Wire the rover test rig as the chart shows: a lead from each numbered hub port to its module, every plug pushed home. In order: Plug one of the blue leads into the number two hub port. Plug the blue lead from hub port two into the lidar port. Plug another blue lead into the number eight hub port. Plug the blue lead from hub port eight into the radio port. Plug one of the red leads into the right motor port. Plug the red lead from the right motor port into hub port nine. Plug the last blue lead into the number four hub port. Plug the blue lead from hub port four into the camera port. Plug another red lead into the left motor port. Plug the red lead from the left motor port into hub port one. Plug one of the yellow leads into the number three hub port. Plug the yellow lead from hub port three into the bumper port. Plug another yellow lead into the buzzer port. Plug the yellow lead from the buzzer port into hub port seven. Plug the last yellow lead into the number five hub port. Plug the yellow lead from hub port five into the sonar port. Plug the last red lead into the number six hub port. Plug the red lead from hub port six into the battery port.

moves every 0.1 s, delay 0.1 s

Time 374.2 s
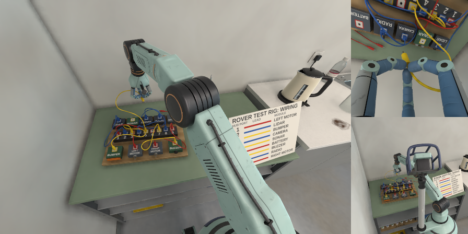C547 R448615391481597513402480508005t500485638i508501632m492500633e508555310

R460549506499501510500
R463551504500501509500
R468551503500501508500
R481543502500500506500
R494531502
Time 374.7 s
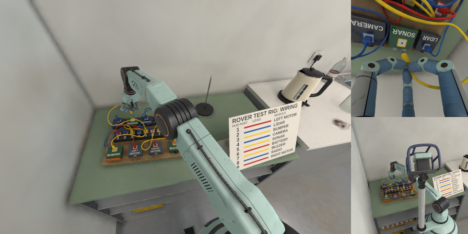C547 R430639392468594512406467510005t500485638i508501632m492500633e501572314

R500522501
R501516500
R501509500
hold
R500501500
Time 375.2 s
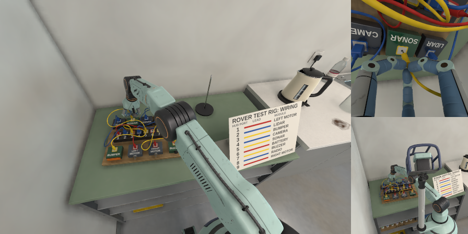C547 R429648392467594512407466510005t500485638i508501632m492500633e500576315

hold
hold
hold
hold
hold
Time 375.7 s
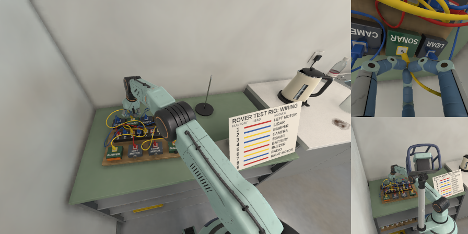C547 R429648392467594512407466510005t500485638i508501632m492500633e500576315

hold
hold
hold
hold
hold
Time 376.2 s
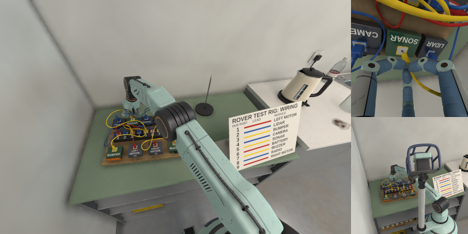C547 R429648392467594512407466510005t500485638i508501632m492500633e500576315

hold
R499502505498502500500
R499504507497503500500
R499506505498502500500
R500504502
